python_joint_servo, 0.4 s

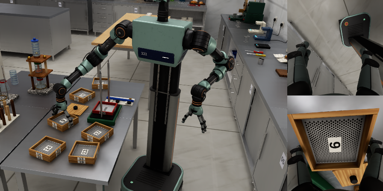R joints -9 45 60 52 -61 76, 299 -593 41, 0 0 -100, -16 -99 0, 126, tips 0 -86 139, 12 85 140, -12 85 140. L joints -59 23 137 12 -77 92, 123 281 163, 0 0 -100, -27 -96 0, 126, tips 0 75 145, 12 -74 147, -12 -74 147. Torso joints 846. Base. Camera 1574 554 1085, -82 -35 -45, -41 91 4
right.servo_j([-0.154, 0.778, 1.045, 0.913, -1.064, 1.322])
right.gripper.move(0.126)
right.move_thumb(0.000, -0.086, 0.139)
right.move_index(0.012, 0.085, 0.140)
right.move_middle(-0.012, 0.085, 0.140)
left.servo_j([-1.024, 0.409, 2.400, 0.212, -1.343, 1.601])
left.gripper.move(0.126)
left.move_thumb(0.000, 0.075, 0.145)
left.move_index(0.012, -0.074, 0.147)
left.move_middle(-0.012, -0.074, 0.147)
torso.move(0.846)
base.move(0.000, 0.000, 0.000)

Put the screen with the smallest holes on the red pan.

right.servo_j([-0.160, 0.782, 1.051, 0.918, -1.064, 1.324])
right.move_thumb(0.000, -0.052, 0.150)
right.move_index(0.012, 0.060, 0.149)
right.move_middle(-0.012, 0.057, 0.150)
left.servo_j([-1.024, 0.408, 2.400, 0.211, -1.344, 1.600])
